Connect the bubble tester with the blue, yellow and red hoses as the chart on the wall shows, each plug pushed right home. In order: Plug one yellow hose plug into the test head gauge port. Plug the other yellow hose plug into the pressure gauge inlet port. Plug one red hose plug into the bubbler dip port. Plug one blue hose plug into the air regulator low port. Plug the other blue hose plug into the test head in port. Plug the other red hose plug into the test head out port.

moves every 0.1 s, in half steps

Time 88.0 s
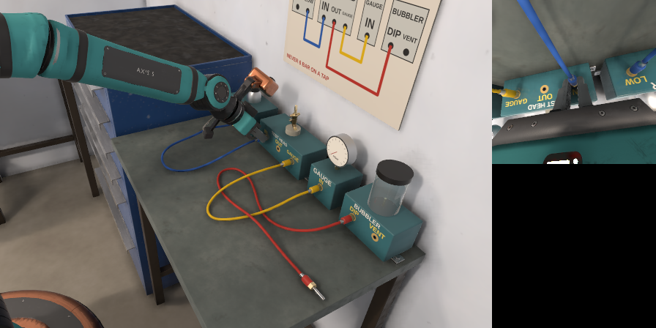C536 R516642474560572534450501587014

hold
R498496498
hold
hold
hold
R498498498
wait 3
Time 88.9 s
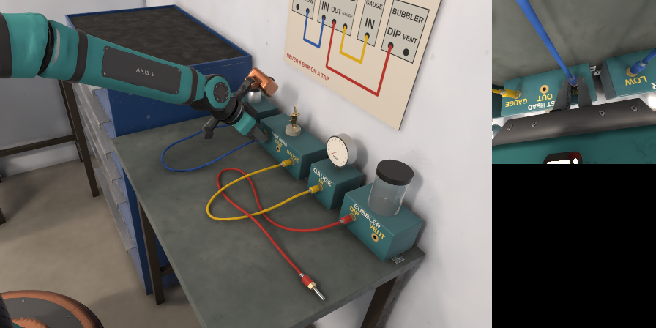C536 R516642474560572534450501587014

R498498498500500500519
hold
hold
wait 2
R493482491500502500500
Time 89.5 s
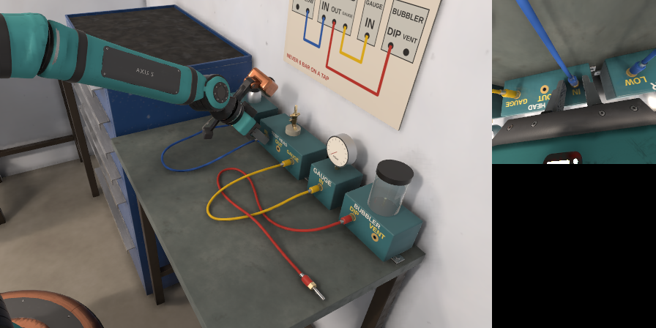C536 R516642474560572534450501587033

R483458476500504500500
R480438446500518500500
R487434409500534500500
R501444379502550500500
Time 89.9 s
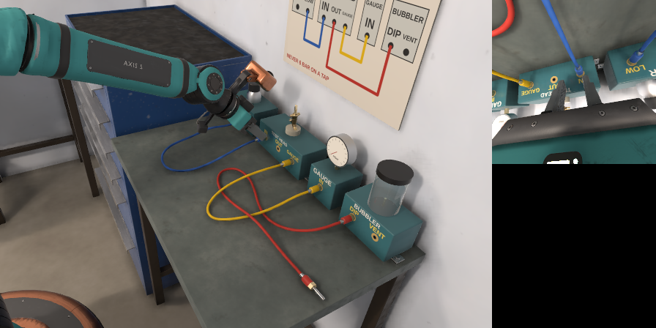C536 R513635467563572529457501591033

R517458358500558498500
R526472351500562498500
R531484348500564498500
R531492346500564498500
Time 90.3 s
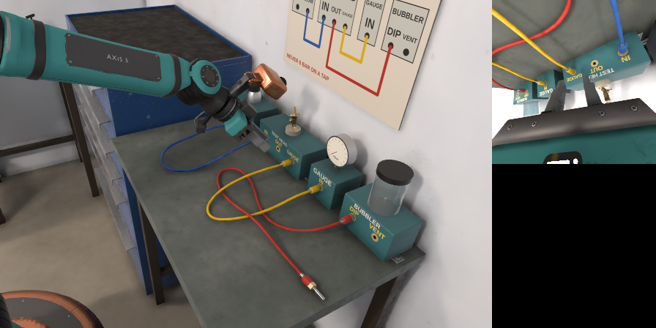C536 R517629443569572507490500599033

R531498346498564498500
R531502346498564498500
R531506346498564498500
R529510348498564498500
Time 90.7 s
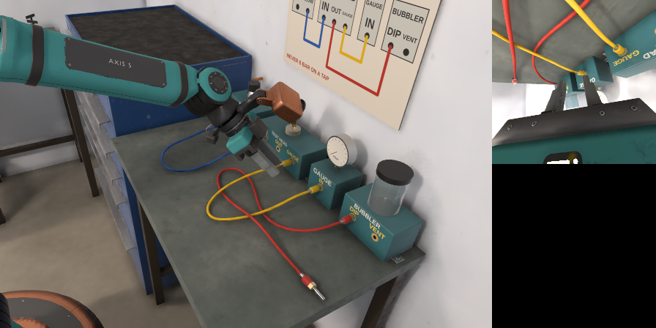C536 R523629418568571483526499597033

R527516349498564498500
R526520351496564499500
R526524351496564499500
R524526351496564499500
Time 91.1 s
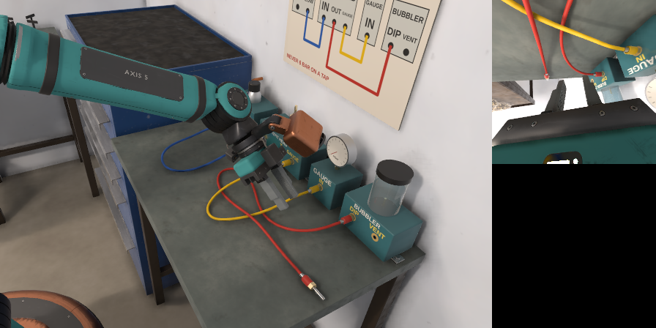C536 R528633393558571459558500581033

R522528354498564498500
R520526368498556498500
R515522393498548500500
R510514428496532501500
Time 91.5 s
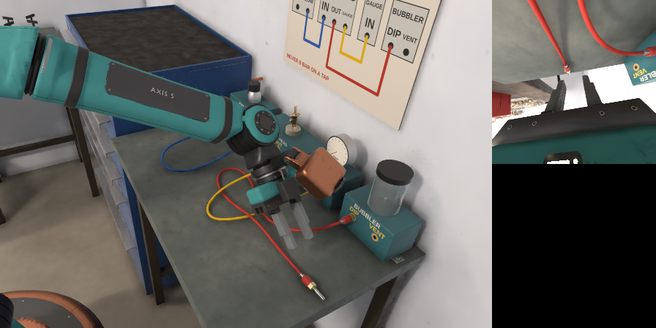C536 R531637373544570444579499561033

R505506461
hold
R497498496
hold
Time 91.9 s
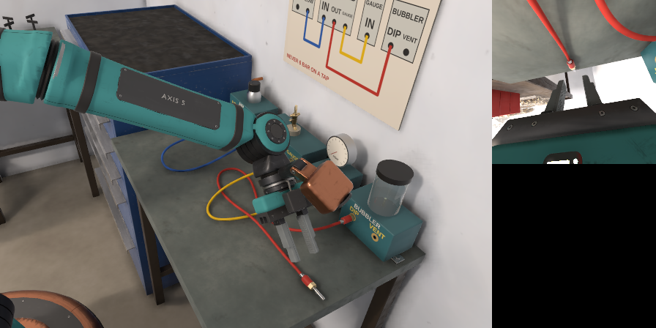C536 R532638366537570439585500552033

hold
hold
R503512490
R507526481502498500500
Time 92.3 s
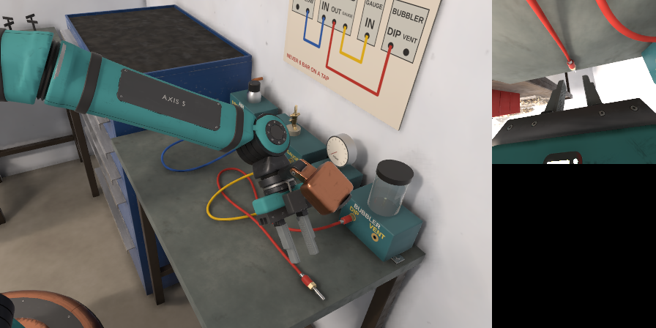C536 R533639365537570438585500552033

R512540472502496500500
R513544474
R507542479500496498500
R504534487
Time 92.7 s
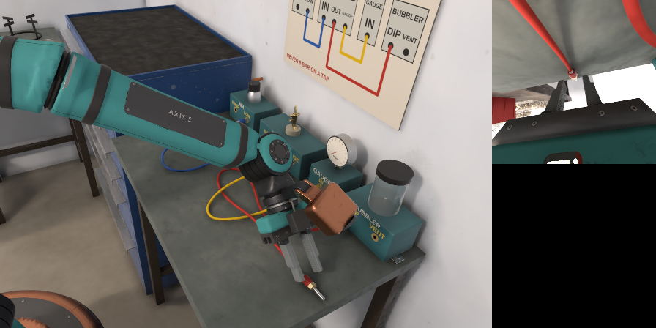C536 R535646361538570440585500553033

R501524494
R499516496
hold
hold
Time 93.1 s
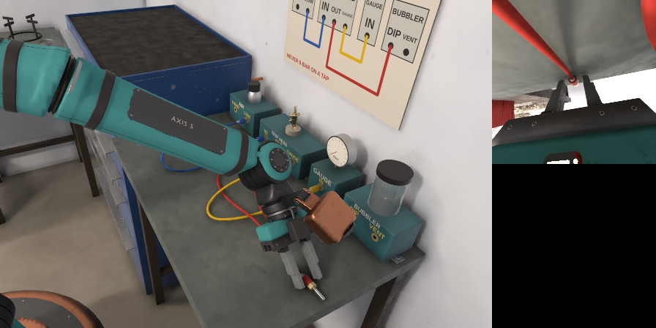C536 R535650361539570440584500554033

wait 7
R498496502
hold
hold
R498496500500500500468
hold
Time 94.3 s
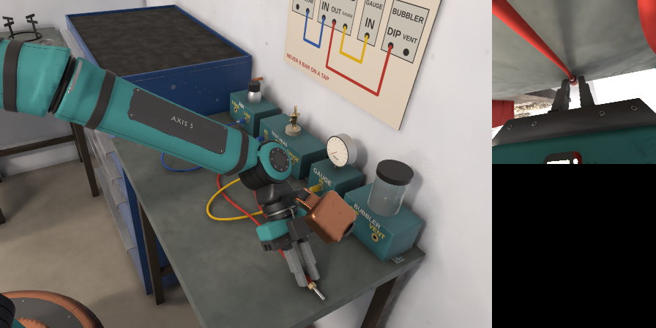C536 R535650361539570440584500554014

hold
hold
R495486509500496500500
R492464527500490500500
R487442552500476500500
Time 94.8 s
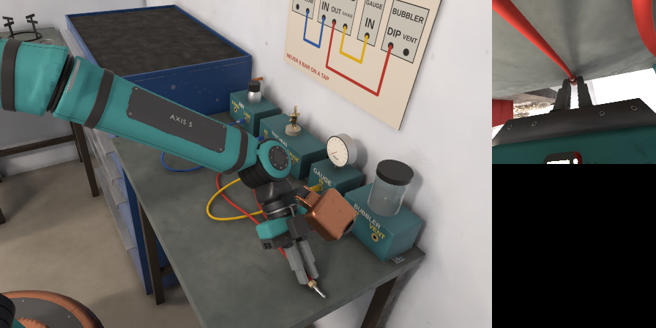C536 R535648362540570441583500556014

R483428579500458500500
R476430600500446500500
R470440615500440500500
R465458626500438500500
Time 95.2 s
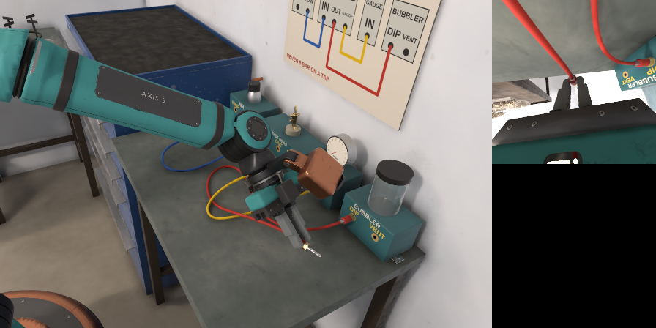C536 R532638374552570450569501573014

R464474630502436500500
R460486633502436500500
R458492633502434500500
R456498635502436500500
